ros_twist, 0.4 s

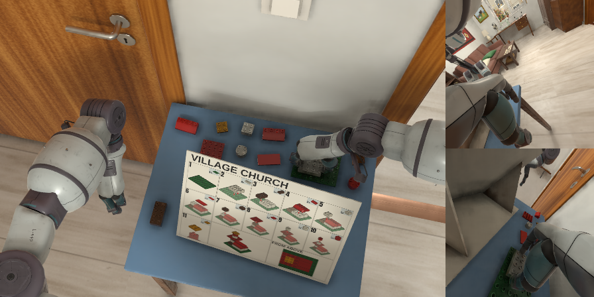R 674 -209 39, -1 -1 -100, 52 85 -2, 36, tips 21 19 153, 21 95 154, 9 55 79. L 735 319 84, 0 0 -100, 99 -15 0, 50, tips 22 -10 154, 21 -106 155, 8 -54 93. Base. Camera 227 138 1449, 37 -8 -93, -28 -96 -2

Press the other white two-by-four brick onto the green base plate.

right_twist: {linear: {x: -0.003, y: 0.002, z: -0.011}, angular: {x: 0.00, y: 0.00, z: 0.00}}
right_gripper: {position: 0.021}
right_thumb: {thumb_x: 0.000, thumb_y: 0.000, thumb_z: 0.000}
right_index: {index_x: 0.000, index_y: 0.000, index_z: 0.000}
right_middle: {middle_x: 0.000, middle_y: 0.000, middle_z: 0.000}
left_twist: {linear: {x: 0.000, y: 0.000, z: 0.000}, angular: {x: 0.00, y: 0.00, z: 0.00}}
left_gripper: {position: 0.050}
left_thumb: {thumb_x: 0.000, thumb_y: 0.000, thumb_z: 0.000}
left_index: {index_x: 0.000, index_y: 0.000, index_z: 0.000}
left_middle: {middle_x: 0.000, middle_y: 0.000, middle_z: 0.000}
cmd_vel: {linear: {x: 0.000, y: 0.000}, angular: {z: 0.000}}
